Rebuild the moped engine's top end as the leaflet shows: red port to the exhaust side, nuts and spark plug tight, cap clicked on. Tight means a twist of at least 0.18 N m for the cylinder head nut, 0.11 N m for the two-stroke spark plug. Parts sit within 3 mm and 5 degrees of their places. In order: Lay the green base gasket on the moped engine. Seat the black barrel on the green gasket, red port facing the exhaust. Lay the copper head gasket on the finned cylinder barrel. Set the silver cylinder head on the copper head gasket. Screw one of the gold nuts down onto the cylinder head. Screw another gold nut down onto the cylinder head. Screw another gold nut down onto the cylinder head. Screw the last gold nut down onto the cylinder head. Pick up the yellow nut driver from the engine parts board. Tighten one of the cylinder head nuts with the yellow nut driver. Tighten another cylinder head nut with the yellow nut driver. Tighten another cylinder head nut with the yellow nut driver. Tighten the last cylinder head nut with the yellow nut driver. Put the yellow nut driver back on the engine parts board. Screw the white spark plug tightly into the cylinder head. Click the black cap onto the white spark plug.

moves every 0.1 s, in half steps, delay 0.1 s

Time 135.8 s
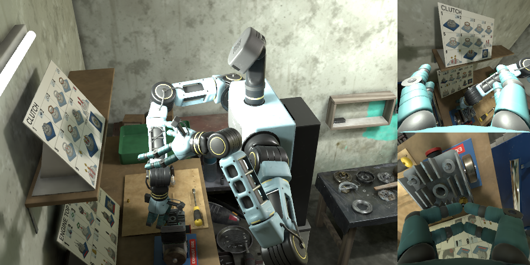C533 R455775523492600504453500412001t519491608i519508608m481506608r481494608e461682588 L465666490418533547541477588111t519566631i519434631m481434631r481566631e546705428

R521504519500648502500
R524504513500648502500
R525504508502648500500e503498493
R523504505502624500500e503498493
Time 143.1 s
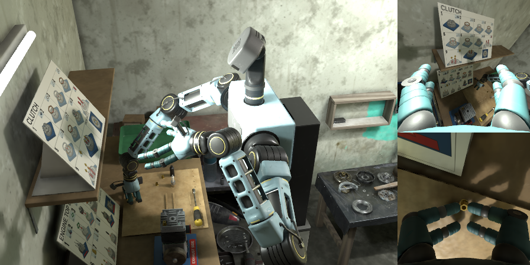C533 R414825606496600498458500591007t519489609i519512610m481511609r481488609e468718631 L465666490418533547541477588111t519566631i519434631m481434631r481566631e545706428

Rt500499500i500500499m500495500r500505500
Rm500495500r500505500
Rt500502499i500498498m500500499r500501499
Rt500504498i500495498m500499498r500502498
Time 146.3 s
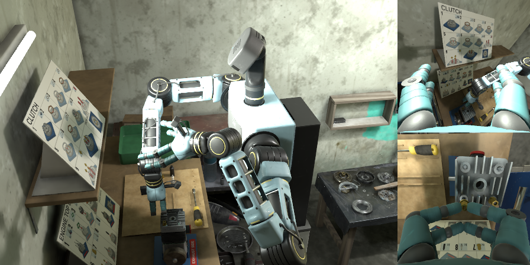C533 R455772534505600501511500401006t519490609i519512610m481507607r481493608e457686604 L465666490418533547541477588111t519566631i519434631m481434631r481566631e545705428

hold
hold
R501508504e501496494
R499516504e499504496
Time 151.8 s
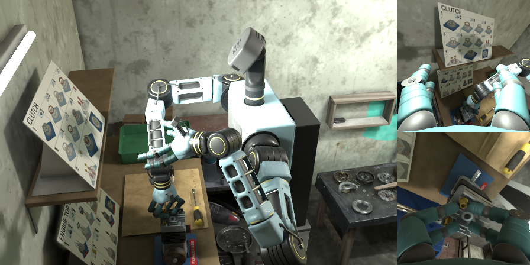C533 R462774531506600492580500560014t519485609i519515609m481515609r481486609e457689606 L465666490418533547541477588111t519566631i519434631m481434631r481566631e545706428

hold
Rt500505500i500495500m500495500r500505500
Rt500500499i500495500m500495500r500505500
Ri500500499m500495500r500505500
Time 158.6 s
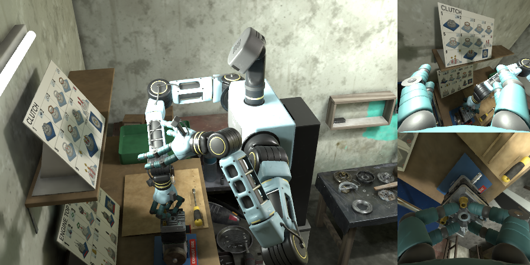C533 R463774531507600494568500573013t519486609i519514609m481514609r481486609e457689605 L465666490418533547541477588111t519566631i519434631m481434631r481566631e546705428

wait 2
Rt500505500i500495500m500496500r500504500
hold
Rt500505500i500495500m500496500r500504500
Rt500505500i500499500m500496500r500504500
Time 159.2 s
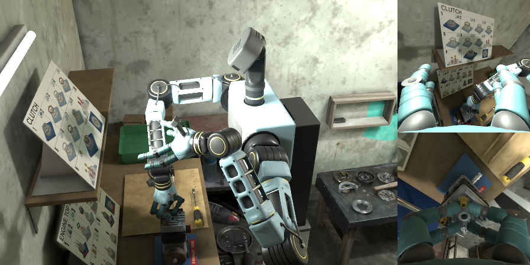C533 R463774531507600494568500573006t519489609i519511609m481512609r481488609e457689605 L465666490418533547541477588111t519566631i519434631m481434631r481566631e546705428

Rt500499500i500501500m500496501r500504501
Rm500496501r500504501
Rt500500499i500499499
R503500504t500504498i500495497m500497497r500503497
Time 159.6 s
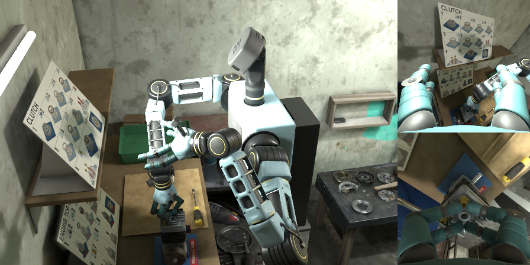C533 R463774531507600494568500573006t519489609i519512609m481507610r481493610e457689605 L465666490418533547541477588111t519566631i519434631m481434631r481566631e546705428

R498500500500526500500
R492500497500572500500e500494498
R485500494500616500500e500492498
R479502495500642500500t500503499e499492496
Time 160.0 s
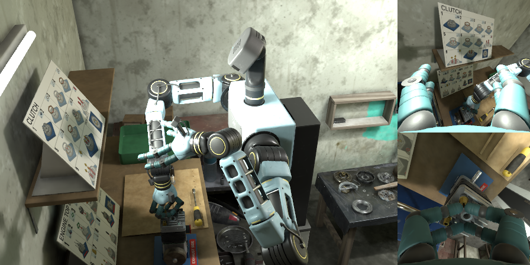C533 R462774530505600493582500558002t519491608i519509608m481506608r481494608e457689605 L465666490418533547541477588111t519566631i519434631m481434631r481566631e546705428

R478502499498652500500e500494498
R477502505498656500500i500497499m500497498r500503498e500494500
R477502511498656500500t500504498i500496498e500496500
R480502515500656500500e500500498
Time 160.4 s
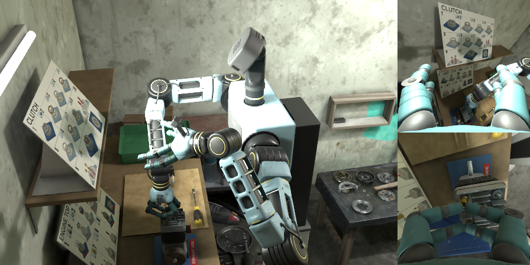C533 R457774530497600491595500468001t519492608i519509608m481506608r481494608e457687605 L465667490418533547541477588111t519566631i519434631m481434631r481566631e546705428

R485502520500656500500i500495498m500496497r500504497e500502498
R489502524500656500500e501500494
R494502525500656502500t500505497i500494497m500495496r500505496
R498502527500656502500
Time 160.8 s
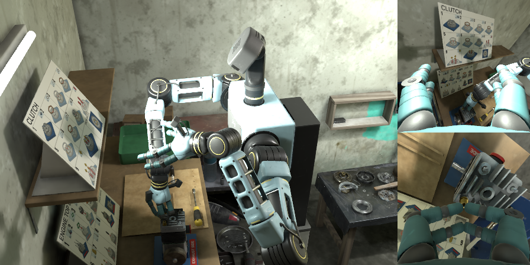C533 R454774533492600496546500411001t519492608i519509608m481506607r481494607e457687604 L465667490418533547541477588111t519566631i519434631m481434631r481566631e546705428

R504502528500656502500t500506496i500493496m500494496r500506496e500506498
R508502527500658502500e500506500
R514502524500658502500t500507495i500492495m500493495r500507495e500506498
R519502521500656502500e500510500
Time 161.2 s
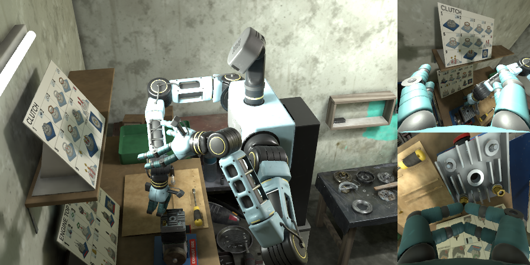C533 R455774537492600505452500412001t519492608i519509608m481506607r481494607e457687604 L465666490418533547541477588111t519566631i519434631m481434631r481566631e546705428

R523502517500656500500i500490494m500492494r500508494e500514500
R526502512500656500500e500512500
R527502508500656500500t500508494i500489493m500491493r500509493e500510500
R529502502500656500500
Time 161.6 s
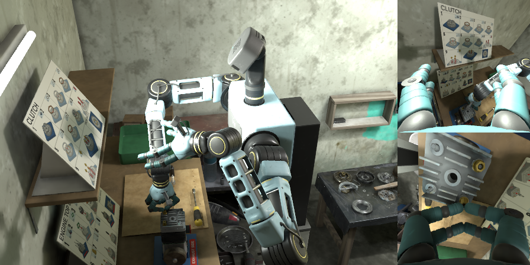C533 R458774540498600509402500480000t519492608i519509608m481505607r481495607e457689605 L465666490418533547541477588111t519566631i519434631m481434631r481566631e546705428

R528502498502656500500
R525502492502658500500
R522502487500658500500e500512502
R520502483500656500500e500510502
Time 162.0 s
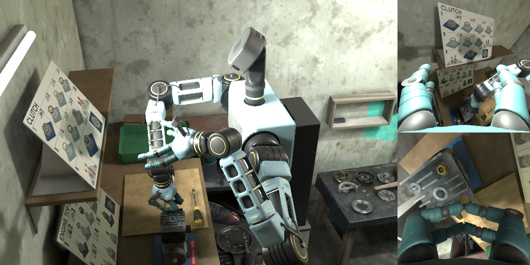C533 R462774539505600508415500553000t519492608i519509608m481505607r481495607e457691606 L465666490418533547541477588111t519566631i519434631m481434631r481566631e546705428

R514502484500630500500e500506502
R509502491500584498500
hold
hold
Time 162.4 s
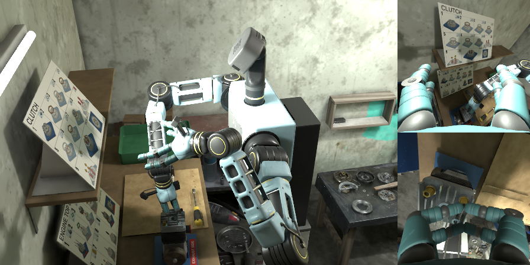C533 R464774536509600503467500595000t519492608i519509608m481505607r481495607e457692606 L465666490418533547541477588111t519566631i519434631m481434631r481566631e546705428

R502502502500504500500
hold
hold
R501502504500492500500t500507495i500492495m500493495r500507495
R499500506500476500500t500502498i500497498m500498498r500502498
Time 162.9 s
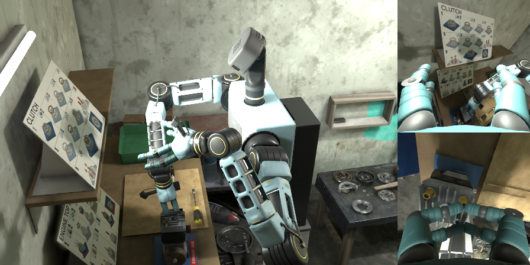C533 R464774536509600503469500595000t519492608i519509608m481505607r481495607e457692606 L465666490418533547541477588111t519566631i519434631m481434631r481566631e546705428

R496500513500436500500t500499500i500501500m500501500r500499500
R490500518500396500500t500496500i500504500m500503500r500497500e500492498
R487500520500366500500t500494500i500506500m500505500r500495500e499488496
R482500517500352500500t500494501i500506501m500506501r500494501e501490490
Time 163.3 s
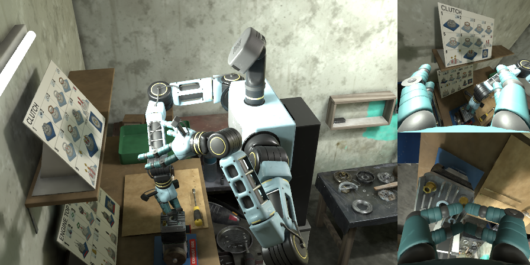C533 R463774538508600505444500583003t519491608i519510608m481507608r481493608e457691606 L465666490418533547541477588111t519566631i519434631m481434631r481566631e546705428

R482500513500348500500t500495501i500503501m500506501r500494501e499490496
R479498507500346500500t500499501m500504501r500496501e501492494
R478500503500346500500e501492492
R477498497500346500500t500501500e499488494
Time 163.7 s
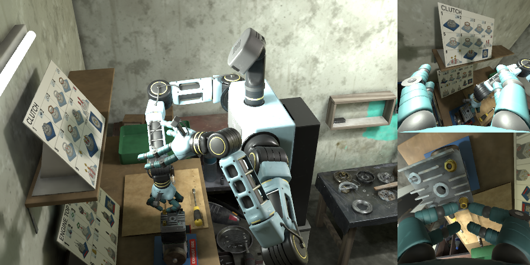C533 R460775540501600509401500514014t519485609i519515609m481513608r481487608e457690605 L465667490418533547541477588111t519566631i519434631m481434631r481566631e546705427

R479500493500346500500e499488494
R480500489500346500500
R486498484500346500500
R489498481500348500500e500496498
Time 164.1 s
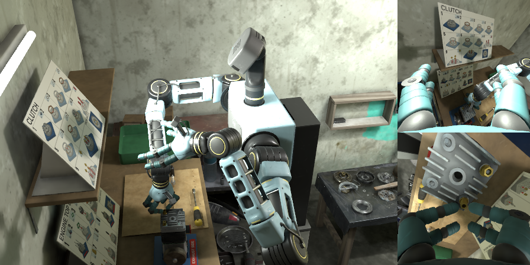C533 R456775539494600507425500433013t519486609i519515609m481514609r481486609e457688605 L465666490418533547541477588111t519566631i519434631m481434631r481566631e546705428

R495498479500348500500e500496498
R499500478500346502500e500496498
R505500477500346502500e500498500
R509500480500346500500e501496496
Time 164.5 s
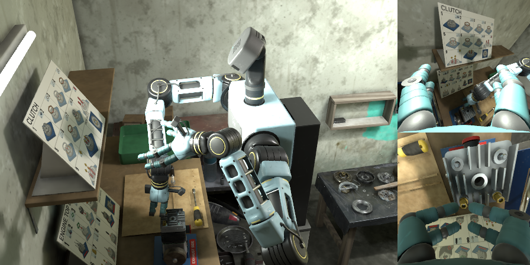C533 R454774535491600500502500400013t519486609i519515609m481514609r481486609e457687604 L465666490418533547541477588111t519566631i519434631m481434631r481566631e546705428

R516500482500346500500e500498500
R520498485498346500500e500502500
R523498489498346500500e500504502
R525498492498346500500e500504502
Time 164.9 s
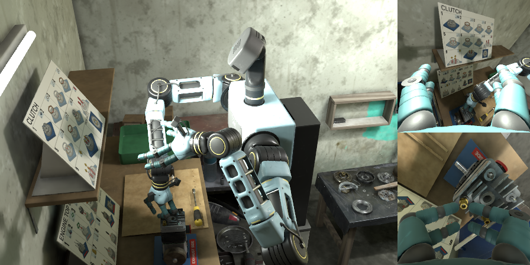C533 R456775531494600493577500436013t519486609i519515609m481514609r481486609e457687604 L465666490418533547541477588111t519566631i519434631m481434631r481566631e546705428

R526500500500346500500e498506502
R527500504500346500500e500510500
R526500510500346500500e498506502
R522500513500354500500e500508502
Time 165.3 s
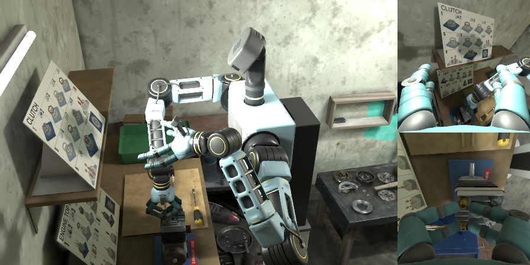C533 R461775530503600491596500528013t519486609i519515609m481514609r481486609e457688605 L465666490418533547541477588111t519566631i519434631m481434631r481566631e546705428

R516500512500394500500e500506500
hold
hold
hold
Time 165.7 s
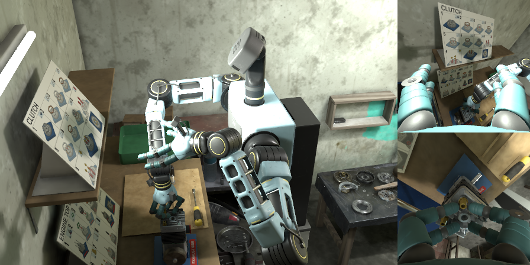C533 R463775532507600494568500574013t519486609i519515609m481514609r481486609e457688605 L465666490418533547541477588111t519566631i519434631m481434631r481566631e546705428

R502498502
hold
Rt500505500i500495500m500495500r500505500
hold
Rt500505500i500495500
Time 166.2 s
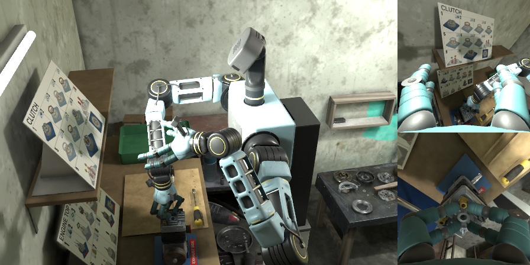C533 R463775532507600494566500575009t519488609i519513609m481512609r481488609e457688605 L465666490418533547541477588111t519566631i519434631m481434631r481566631e546705428

Rt500500499i500495500m500495500r500505500
Rt500499500i500500499
R503500504i500501500m500495501r500505501
Rt500503499i500497498m500499499r500501499
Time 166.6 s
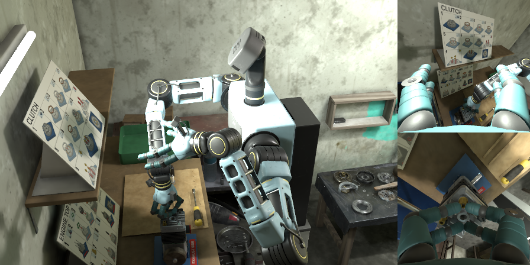C533 R463774532507600494566500575006t519489609i519510609m481507609r481493609e457688605 L465666490418533547541477588111t519566631i519434631m481434631r481566631e546705428

Rt500504498i500495497m500498497r500502497
R498500500500526500500t500504498m500497497r500503497
R493500495498572500500i500496498
R485500492498616500500e500496498
R481500493498642500500e499492496
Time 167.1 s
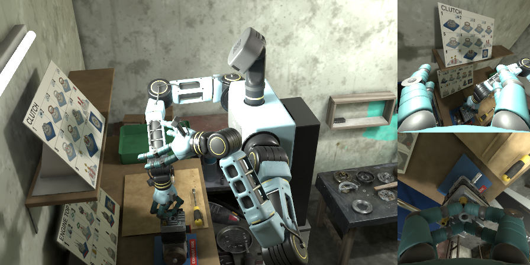C533 R463774531506600493575500566001t519491608i519508608m481506608r481494608e457688605 L465666490418533547541477588111t519566631i519434631m481434631r481566631e546705428

R477500497500652500500e501490492
R476500501500656500500e500494498
R477500507498656500500e500498498
R480500513498656500500t500503498i500495497m500496497r500504497e500500500
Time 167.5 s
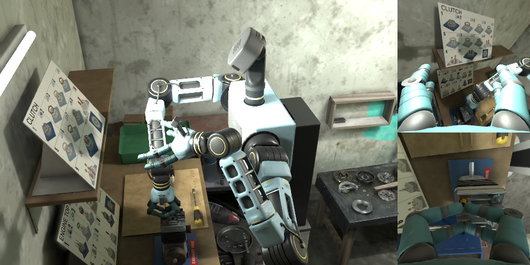C533 R459774530499600491600500491001t519491608i519508608m481506608r481494608e457687604 L465667490418533547541477588111t519566631i519434631m481434631r481566631e546705428

R483500519498656500500e500500498
R485500522500656500500e501496494
R492500525500656500500t500504497i500493496m500495496r500505496
R496500527500656500500
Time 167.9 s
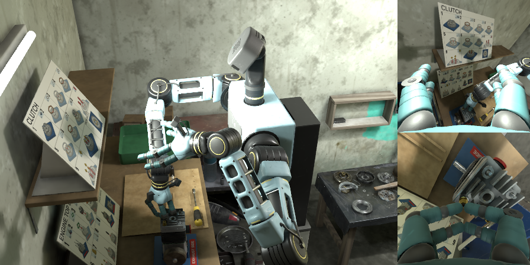C533 R455774532492600495557500418001t519491608i519508608m481506608r481494608e457687604 L465667490418533547541477588111t519566631i519434631m481434631r481566631e546705428

R502500528500656500500t500505497i500492495m500494495r500506495e500506500
R508502529500656502500e500506498
R514502526500656502500t500506496i500491494m500493495r500507495e500506498
R518502524500656502500e500508500
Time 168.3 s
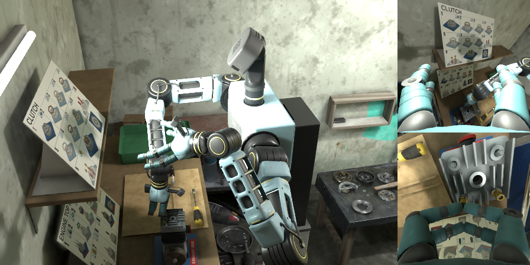C533 R454774537491600503463500407001t519491608i519508608m481506607r481494607e457687604 L465666490418533547541477588111t519566631i519434631m481434631r481566631e546705428

R523502519500656500500i500490493m500492494r500508494e500510500
R526502514500656500500e500514500
R528502510500656500500t500507495i500489492m500491493r500509493e500514500
R529502504500658500500e500512500
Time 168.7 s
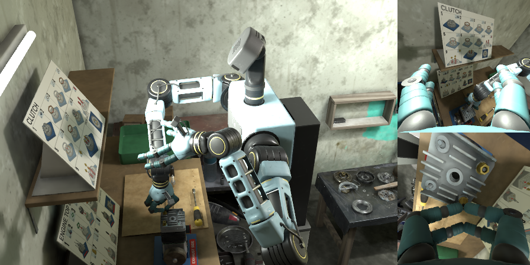C533 R457774539496600508409500458001t519491608i519508608m481505607r481495607e457688605 L465666490418533547541477588111t519566631i519434631m481434631r481566631e546705428

R528502498500656500500
R527502492500656498500
R525502488500656498500
R522502483500656498500e500512502
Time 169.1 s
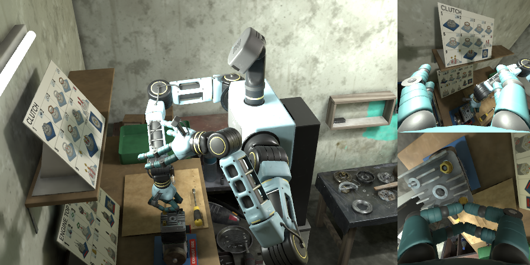C533 R462774539505600508415500553001t519491608i519508608m481505607r481495607e457691606 L465666490418533547541477588111t519566631i519434631m481434631r481566631e546705428

R516502484500630498500
R510500488502584500500
hold
hold
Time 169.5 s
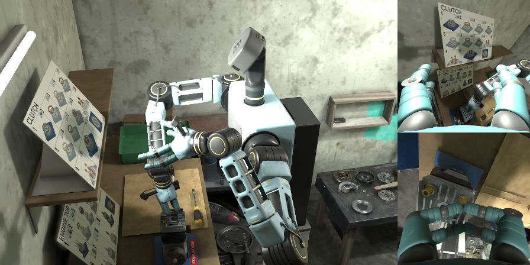C533 R464774537509600503464500593001t519491608i519508608m481505607r481495607e457691606 L465666490418533547541477588111t519566631i519434631m481434631r481566631e546705428

hold
hold
R503500504498490500500t500506497i500491494m500493495r500507495
R503500506498474498500t500502499i500497498m500497498r500503498
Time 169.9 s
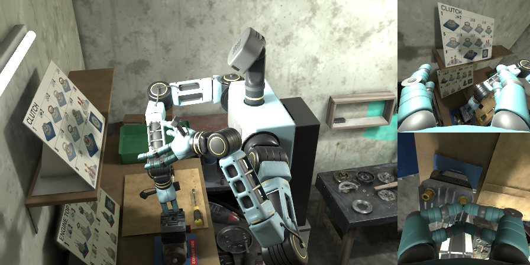C533 R464774537509600504470499595001t519491608i519508608m481505607r481495607e457691606 L465666490418533547541477588111t519566631i519434631m481434631r481566631e546705428

R499500510498434498500t500499500i500501500m500501500r500499500
R494500515500394500500t500496500i500503500m500503500r500497500e500492498
R488500518500364500500t500494500i500505500m500505500r500495500e501492490
R482500517500350500500e501490490
